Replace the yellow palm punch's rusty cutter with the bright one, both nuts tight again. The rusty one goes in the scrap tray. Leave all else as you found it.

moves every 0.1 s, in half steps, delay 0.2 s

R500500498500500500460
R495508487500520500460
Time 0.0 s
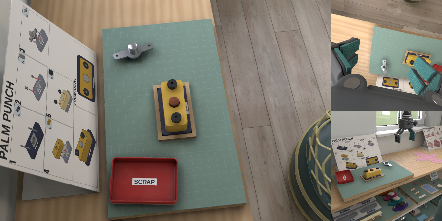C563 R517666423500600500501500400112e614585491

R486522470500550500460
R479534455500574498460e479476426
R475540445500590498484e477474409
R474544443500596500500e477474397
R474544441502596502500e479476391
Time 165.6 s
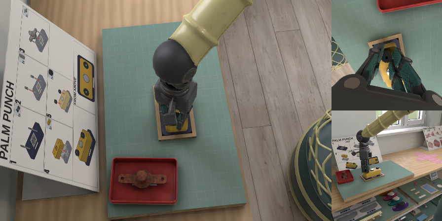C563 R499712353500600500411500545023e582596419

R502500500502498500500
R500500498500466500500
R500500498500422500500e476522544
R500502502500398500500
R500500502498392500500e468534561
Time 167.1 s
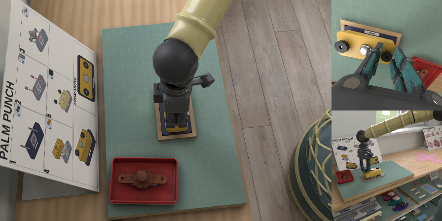C563 R500712353500600500514500401028e566616447

R502502500500392500500
R500500500500396500500e485538521
R500500498500396500500
R500500500500396500500e486536515
R500500500500396500500
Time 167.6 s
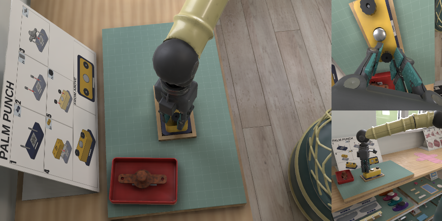C563 R500712353500600500592500461028e561627454

R500500500500396500500e489534514
R500500498500396500500
R502502500500396500500e489532512
R502500500500396500500
R500500500500396500500e492530510
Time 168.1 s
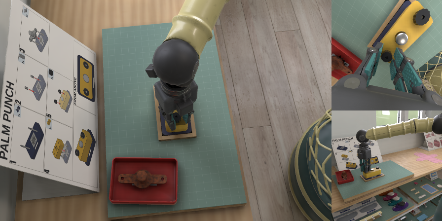C563 R500712353500600500583500556028e558636457

R500500498498394500500
R500500500500396500500e492528507
R500500500500406500500
R500500498500444500500
hold
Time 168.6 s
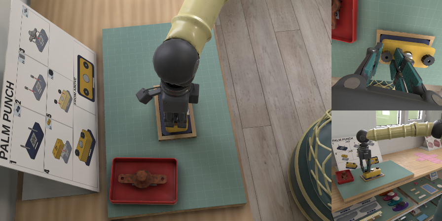C563 R500712353500600500498500600028e556644460

hold
R500500500500500500490
hold
hold
hold
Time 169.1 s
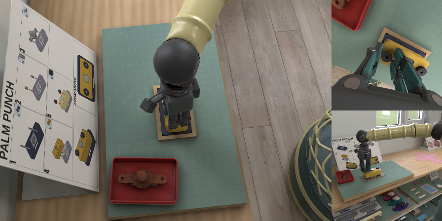C563 R500712353500600500473500596026e555645460

R502500500500510500500
R502500500500548500500e500494498
R502500500500586500500
R500500498500602500500e506478493
R500500498500606500500
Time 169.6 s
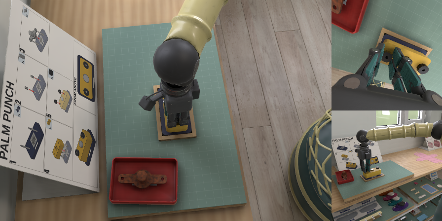C563 R500712353500600500497500600021e556643460

R500500498500606500500e508474492
R500500500500604500500
R500500500500604500500e508472490
R500500500502604498500
R500500498502604498500e511468486
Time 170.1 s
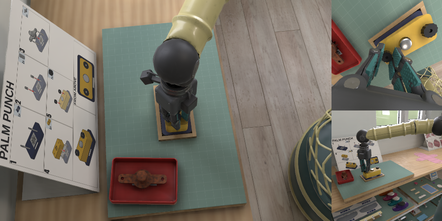C563 R500712353500600500577500564021e558637458

R500500498502604500500
R500500498500604500500e512468484
R500500498500606500500
R500500500502606500500e514466481
R500500498502608500500
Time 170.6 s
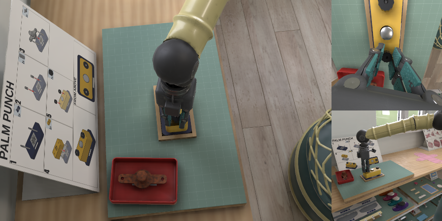C563 R500712353500600500592500461021e562626453

R500500498500608500500e516462475
R500500498500610500500
R500500498502610500500e519460469
R500500498502610500500
R500500498502608500500e522460464
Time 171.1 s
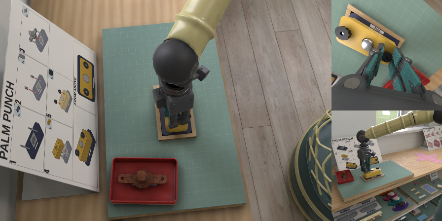C563 R500712353500600500513500401021e566616446

R500500498502608500500
R500500498502610500500e526460457
R500500498502610500500
R500500498500610498500
R502500498500610498500e528464447
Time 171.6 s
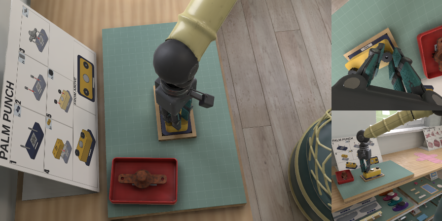C563 R500712353500600500428500431021e571607438

R502500498502608500500
R502500498502608498500e532470439
R500500498502584498500
R500498498502540500500
hold
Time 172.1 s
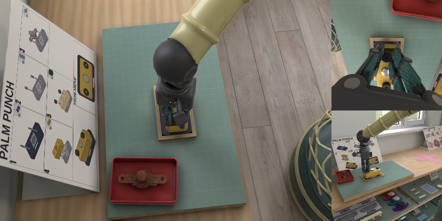C563 R500712353500600499404500528021e580597423

hold
R500498500500498500510
R500498500500500500506
hold
hold
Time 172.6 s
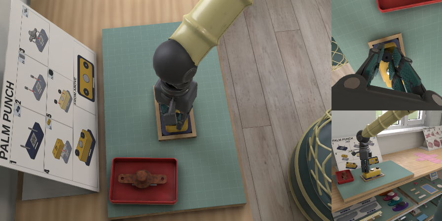C563 R500713353500600500410500545022e581596419

R502500500500490500500
R502500500500452500500e483514531
R500500500500412500500
R498502502500394500500e466534560
R500500498500392500500
